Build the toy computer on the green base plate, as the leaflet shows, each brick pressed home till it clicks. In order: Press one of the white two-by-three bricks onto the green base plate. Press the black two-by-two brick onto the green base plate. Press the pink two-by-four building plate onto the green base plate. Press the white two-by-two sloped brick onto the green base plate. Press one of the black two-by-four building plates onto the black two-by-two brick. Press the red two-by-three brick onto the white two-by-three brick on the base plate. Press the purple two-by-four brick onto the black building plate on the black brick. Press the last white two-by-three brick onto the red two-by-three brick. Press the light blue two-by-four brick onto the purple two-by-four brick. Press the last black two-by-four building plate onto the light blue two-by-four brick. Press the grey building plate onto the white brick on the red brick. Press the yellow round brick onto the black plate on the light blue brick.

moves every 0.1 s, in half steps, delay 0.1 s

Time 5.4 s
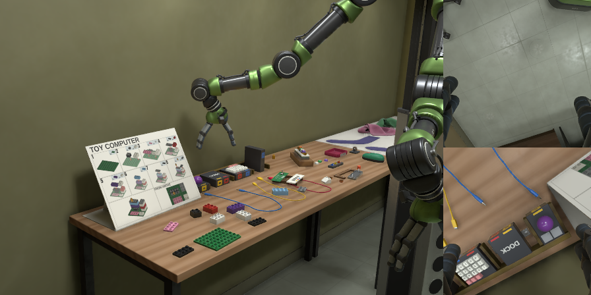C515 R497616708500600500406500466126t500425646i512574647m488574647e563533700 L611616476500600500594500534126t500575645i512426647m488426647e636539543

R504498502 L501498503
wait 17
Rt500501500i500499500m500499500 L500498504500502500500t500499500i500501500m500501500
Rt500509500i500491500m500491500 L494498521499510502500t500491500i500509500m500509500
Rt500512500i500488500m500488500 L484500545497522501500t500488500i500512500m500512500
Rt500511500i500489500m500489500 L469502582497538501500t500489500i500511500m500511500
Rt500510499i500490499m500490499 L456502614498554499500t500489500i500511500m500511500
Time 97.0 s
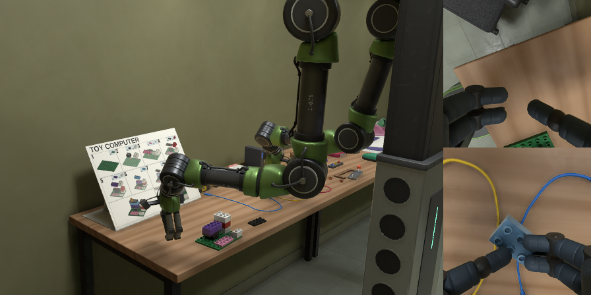C515 R550650681500600501449501414011t500486629i512514631m488514630e611584614 L465650563500600500462500593019t500519629i512482631m488483630e554586521

R408466355497468501500
R408472355497468501500
R406476354498466499500
R406478354497466501500
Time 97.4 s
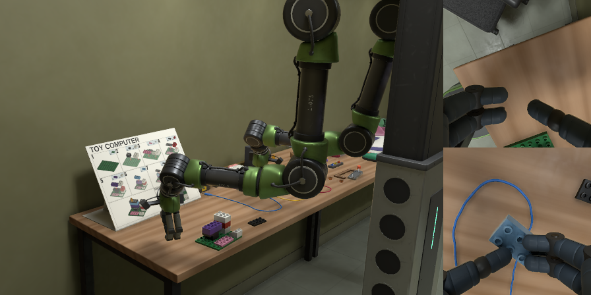C515 R535645657500600501465501406011t500486629i512514631m488514630e609584610 L465650563500600500462500593019t500519629i512482631m488483630e554586521

R404478353497466501500
R407480352497466501500
R405484351499466502500
R405492351500468500500
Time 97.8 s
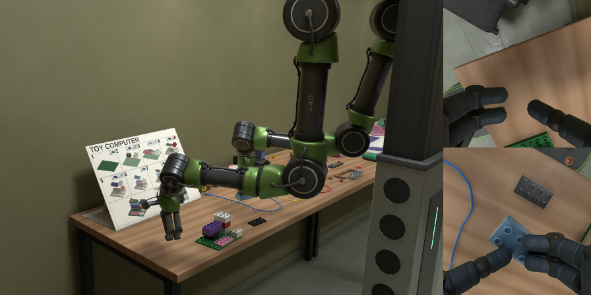C515 R520641633501600501484501401011t500486629i512514631m488514630e602583606 L465650563500600500462500593019t500519629i512482631m488483630e554586521

R404498353499468502500
R406502354498468499500
R413508363497468501500
R423514376497472501500
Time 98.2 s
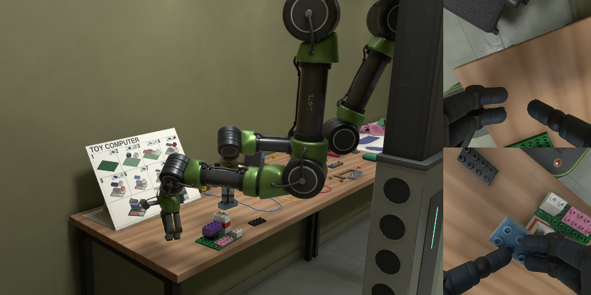C515 R504641609501600501502501400011t500486629i512514631m488514630e588578599 L465650563500600500462500593019t500519629i512482631m488483630e554586521

R447526412497480501500
R470532447499488502500
R489526478
hold
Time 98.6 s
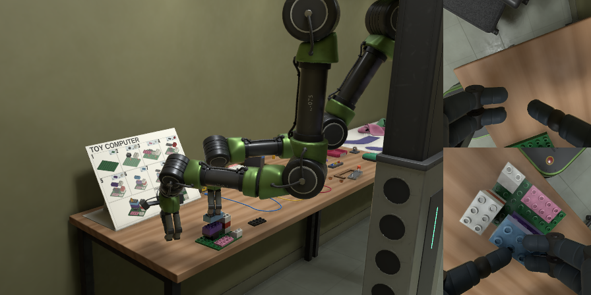C515 R495646594500600501514501401011t500486629i512514631m488514630e581574594 L465650563500600500462500593019t500519629i512482631m488483630e554586521

hold
hold
hold
hold
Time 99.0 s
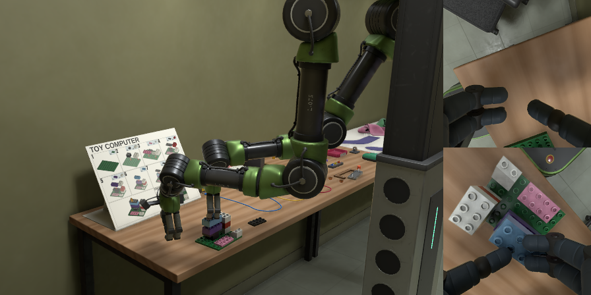C515 R495647594500600501514501401011t500486629i512514631m488514630e581574594 L465650563500600500462500593019t500519629i512482631m488483630e554586521

hold
R504500502
hold
hold
R504498502
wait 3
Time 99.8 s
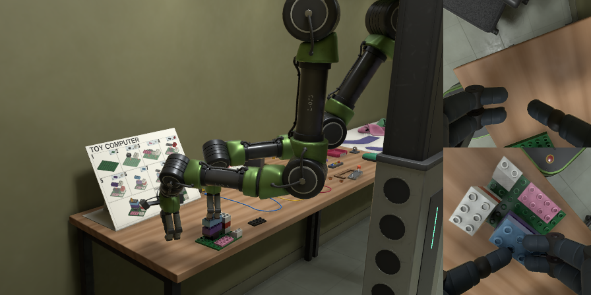C515 R495647594500600501514501401011t500486629i512514631m488514630e581574594 L465650563500600500462500593019t500519629i512482631m488483630e554586521

R502500501502498501500
R504502500
R504504500
R503506499502500501500
R500504500
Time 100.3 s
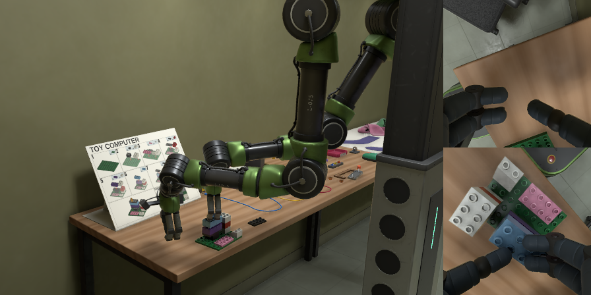C515 R496648594500600502515502401011t500486629i512514631m488514630e581574594 L465650563500600500462500593019t500519629i512482631m488483630e554586521

R498502499
R501500498
R505500498
R507500499
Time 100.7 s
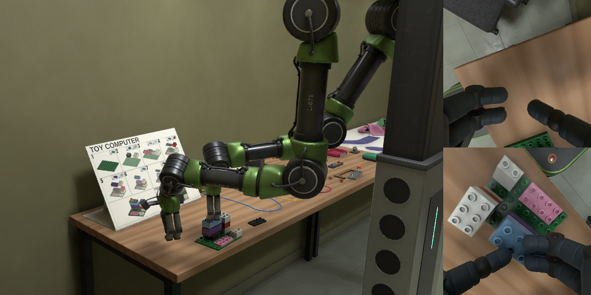C515 R495648594500600502515502401011t500486629i512514631m488514630e581574594 L465650563500600500462500593019t500519629i512482631m488483630e554586521

R507500503
R505500504
R502502505
R501506503
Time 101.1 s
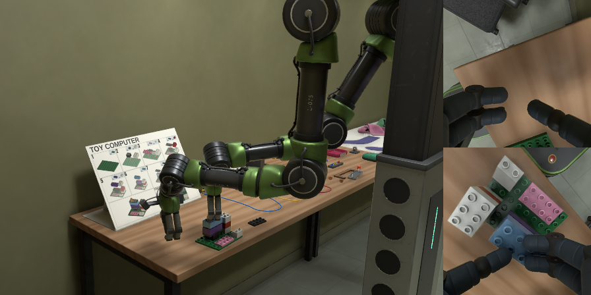C515 R496648594500600502515502401011t500486629i512514631m488514630e581574594 L465650563500600500462500593019t500519629i512482631m488483630e554586521

R504512500
R506516500 L502498501
R506522500
R508524501
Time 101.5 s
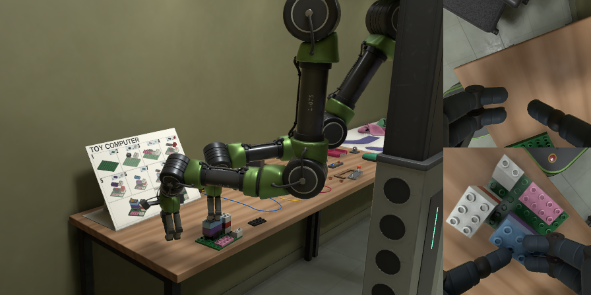C515 R496649594499600502515502401011t500486628i512514631m488514630e581574594 L465650563500600500462500593019t500519629i512482631m488483630e554586521

R509526499
R511532500
R511536500
hold
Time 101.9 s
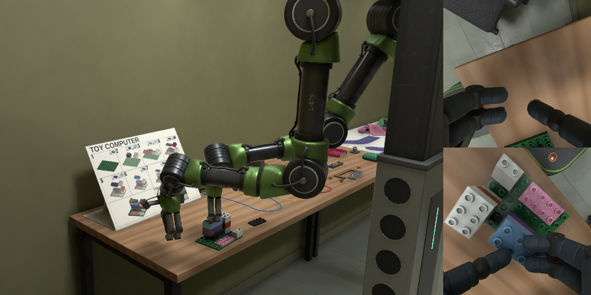C515 R496649594498600502515502401011t500485627i512514630m488514628e581574594 L465650563500600500462500593019t500519629i512482631m488483630e554586522

R512536503
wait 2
R508524501t500503499i500497499m500497500
R506514500t500500501i500499500m500499500
R504504500t500498500i500501500m500502500
R502494501
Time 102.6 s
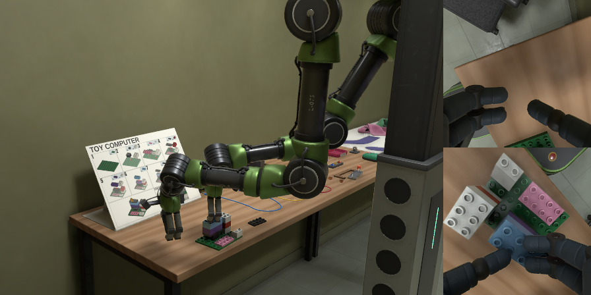C515 R496649594499600502515502401012t500485626i512514629m488514628e581574594 L465650563500600500462500593019t500519629i512482631m488483630e554586522

R502492501
R502488501
R510478506t500500501i500502501m500500501
R524470516500502500500t500499501m500500501
